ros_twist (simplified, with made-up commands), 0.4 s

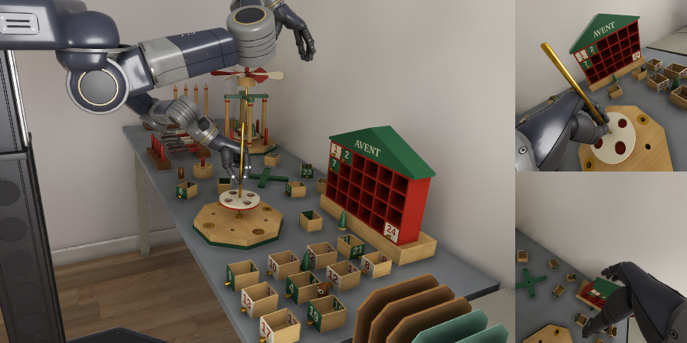R 593 -1 459, 0 0 -100, 100 0 0, 96, tips 15 -12 123, 21 106 124, 4 106 125, -13 107 122, -28 104 102. L 429 -70 140, 9 -27 -96, -99 7 -12, 0, tips 15 -39 124, 24 -53 125, 6 -54 125, -10 -42 58, -21 -41 52. Base. Camera 23 -1005 568, 41 83 -37, 90 -43 4

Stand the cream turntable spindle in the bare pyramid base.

right_twist: {linear: {x: 0.000, y: 0.000, z: 0.000}, angular: {x: 0.00, y: 0.00, z: 0.00}}
right_gripper: {position: 0.096}
right_thumb: {thumb_x: 0.000, thumb_y: 0.000, thumb_z: 0.000}
right_index: {index_x: 0.000, index_y: 0.000, index_z: 0.000}
right_middle: {middle_x: 0.000, middle_y: 0.000, middle_z: 0.000}
right_ring: {ring_x: 0.000, ring_y: 0.000, ring_z: 0.000}
right_little: {little_x: 0.000, little_y: 0.000, little_z: 0.000}
left_twist: {linear: {x: 0.000, y: -0.001, z: -0.004}, angular: {x: 0.00, y: 0.00, z: 0.00}}
left_gripper: {position: 0.000}
left_thumb: {thumb_x: 0.000, thumb_y: 0.000, thumb_z: 0.000}
left_index: {index_x: 0.000, index_y: 0.000, index_z: 0.000}
left_middle: {middle_x: 0.000, middle_y: 0.000, middle_z: 0.000}
left_ring: {ring_x: 0.000, ring_y: 0.000, ring_z: 0.000}
left_little: {little_x: 0.000, little_y: 0.000, little_z: 0.000}
cmd_vel: {linear: {x: 0.000, y: 0.000}, angular: {z: 0.000}}
